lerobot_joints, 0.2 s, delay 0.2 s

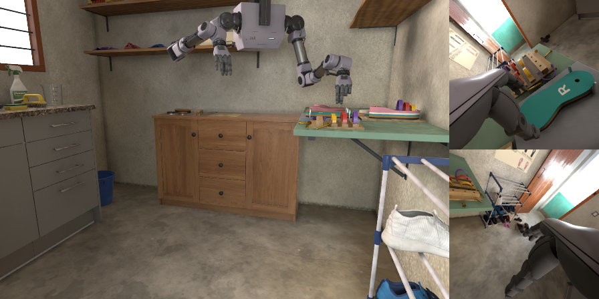R joints 0 59 127 -135 76 -148, 412 -311 1102, 0 0 -100, 100 0 0, 96, tips 15 -12 123, 26 105 124, 5 106 125, -16 106 122, -40 102 103. L joints 7 12 106 29 -78 -26, 501 272 961, 2 0 -100, -86 52 -2, 79, tips 15 1 124, 25 -94 126, 5 -93 126, -11 -40 66, -27 -38 59. Torso joints 588. Base. Camera 1883 -654 1049, -95 22 -22, 22 97 0
{"right_j1.pos": -0.1, "right_j2.pos": 59.3, "right_j3.pos": 127.4, "right_j4.pos": -135.1, "right_j5.pos": 76.5, "right_j6.pos": -147.5, "right_grip.pos": 100, "right_thumb_x.pos": 15.0, "right_thumb_y.pos": -12.0, "right_thumb_z.pos": 123.1, "right_index_x.pos": 25.9, "right_index_y.pos": 105.4, "right_index_z.pos": 124.4, "right_middle_x.pos": 5.0, "right_middle_y.pos": 106.3, "right_middle_z.pos": 125.3, "right_ring_x.pos": -16.1, "right_ring_y.pos": 106.2, "right_ring_z.pos": 121.7, "right_little_x.pos": -39.7, "right_little_y.pos": 102.0, "right_little_z.pos": 103.2, "left_j1.pos": 6.6, "left_j2.pos": 11.5, "left_j3.pos": 106.4, "left_j4.pos": 29.0, "left_j5.pos": -78.5, "left_j6.pos": -26.0, "left_grip.pos": 83, "left_thumb_x.pos": 14.8, "left_thumb_y.pos": 0.7, "left_thumb_z.pos": 124.3, "left_index_x.pos": 24.8, "left_index_y.pos": -93.8, "left_index_z.pos": 125.6, "left_middle_x.pos": 5.0, "left_middle_y.pos": -93.5, "left_middle_z.pos": 125.5, "left_ring_x.pos": -11.3, "left_ring_y.pos": -40.2, "left_ring_z.pos": 65.7, "left_little_x.pos": -27.1, "left_little_y.pos": -37.8, "left_little_z.pos": 59.3, "t1.pos": 588.0, "forward.pos": 0.0, "left.pos": 0.0, "turn_left.pos": 0.0}

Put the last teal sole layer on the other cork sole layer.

{"right_j1.pos": -0.1, "right_j2.pos": 59.2, "right_j3.pos": 127.4, "right_j4.pos": -135.2, "right_j5.pos": 76.6, "right_j6.pos": -147.6, "right_grip.pos": 100, "right_thumb_x.pos": 15.0, "right_thumb_y.pos": -12.0, "right_thumb_z.pos": 123.1, "right_index_x.pos": 25.9, "right_index_y.pos": 105.4, "right_index_z.pos": 124.4, "right_middle_x.pos": 5.0, "right_middle_y.pos": 106.3, "right_middle_z.pos": 125.3, "right_ring_x.pos": -16.1, "right_ring_y.pos": 106.2, "right_ring_z.pos": 121.8, "right_little_x.pos": -39.7, "right_little_y.pos": 102.0, "right_little_z.pos": 103.2, "left_j1.pos": 11.7, "left_j2.pos": 27.9, "left_j3.pos": 94.2, "left_j4.pos": 48.6, "left_j5.pos": -73.4, "left_j6.pos": -33.1, "left_grip.pos": 83, "left_thumb_x.pos": 14.9, "left_thumb_y.pos": 1.0, "left_thumb_z.pos": 124.3, "left_index_x.pos": 24.7, "left_index_y.pos": -94.0, "left_index_z.pos": 125.6, "left_middle_x.pos": 5.0, "left_middle_y.pos": -94.1, "left_middle_z.pos": 125.5, "left_ring_x.pos": -11.5, "left_ring_y.pos": -40.2, "left_ring_z.pos": 65.2, "left_little_x.pos": -27.2, "left_little_y.pos": -38.0, "left_little_z.pos": 59.3, "t1.pos": 588.1, "forward.pos": 0.0, "left.pos": 0.0, "turn_left.pos": 0.0}
